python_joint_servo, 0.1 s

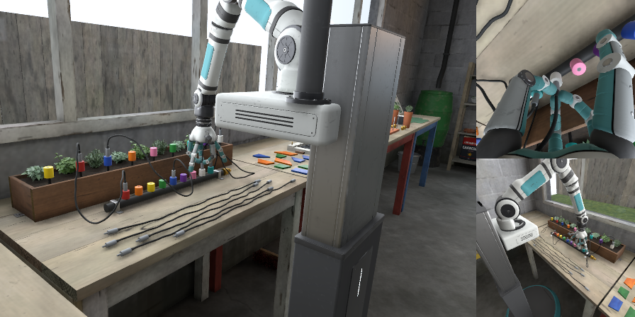R joints 17 51 106 1 22 -18, 532 -142 79, 1 0 -100, 100 1 1, 7, tips 0 -11 133, 93 -30 143, 7 10 133, -7 9 134, -97 -32 142. Torso joints 872. Base. Camera -383 826 455, 59 -77 -25, -78 -62 5
arm.servo_j([0.296, 0.896, 1.849, 0.012, 0.390, -0.314])
arm.gripper.move(0.007)
arm.move_thumb(0.000, -0.011, 0.133)
arm.move_index(0.093, -0.030, 0.143)
arm.move_middle(0.007, 0.010, 0.133)
arm.move_ring(-0.007, 0.009, 0.134)
arm.move_little(-0.097, -0.032, 0.142)
torso.move(0.872)
base.move(0.000, 0.000, 0.000)

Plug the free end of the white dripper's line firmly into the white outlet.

arm.servo_j([0.295, 0.916, 1.845, 0.011, 0.381, -0.313])
arm.gripper.move(0.000)
arm.move_thumb(0.000, 0.009, 0.114)
arm.move_index(0.090, -0.029, 0.145)
arm.move_middle(-0.005, -0.008, 0.117)
arm.move_ring(0.005, -0.008, 0.117)
arm.move_little(-0.094, -0.031, 0.143)
